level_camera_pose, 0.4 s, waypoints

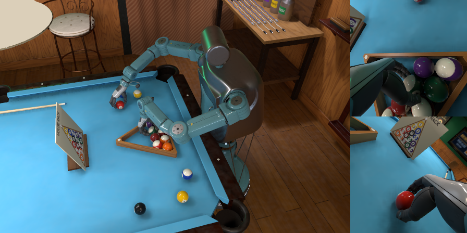R -342 1274 1465, 0 100 0, -81 0 -58, 53, tips 15 12 124, 21 80 125, 4 80 126. L -122 1272 1235, 58 82 0, 82 -58 1, 55, tips 15 -10 124, 21 -81 125, 4 -80 126. Base. Camera 2063, 1 68 73, 100 -1 0
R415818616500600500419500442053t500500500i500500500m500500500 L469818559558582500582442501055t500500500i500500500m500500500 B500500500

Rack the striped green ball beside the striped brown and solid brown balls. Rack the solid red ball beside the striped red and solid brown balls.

R415818616501600500419501442036t501514498i500492499m500497499 L467809557557582500582443500064t500503500i500495500m500494500
